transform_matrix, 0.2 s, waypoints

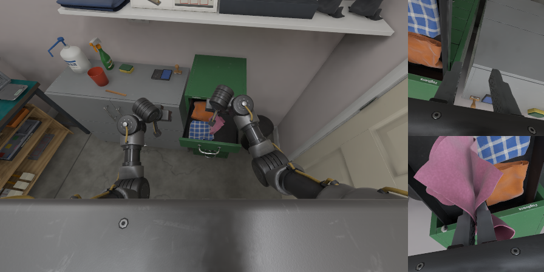R 609 -62 1006, 41 1 -91, 14 99 7, 5. L 587 194 985, 48 -10 -87, 12 99 -5, 38. Base. Head 0 60. Camera 117 0 1621, 50 0 -87, 0 -100 0
right matrix: -0.901 0.137 0.411 0.609 0.155 0.988 0.010 -0.062 -0.405 0.072 -0.912 1.006; gripper: 0.005
left matrix: -0.871 0.116 0.478 0.587 0.077 0.992 -0.102 0.194 -0.486 -0.052 -0.873 0.985; gripper: 0.038
base: 0.000 0.000 0.000
head: 0.001 1.048

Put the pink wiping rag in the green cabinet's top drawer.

right matrix: -0.910 0.130 0.395 0.609 0.147 0.989 0.013 -0.060 -0.389 0.070 -0.919 0.998; gripper: 0.000
left matrix: -0.871 0.117 0.478 0.587 0.077 0.992 -0.103 0.194 -0.486 -0.053 -0.872 0.985
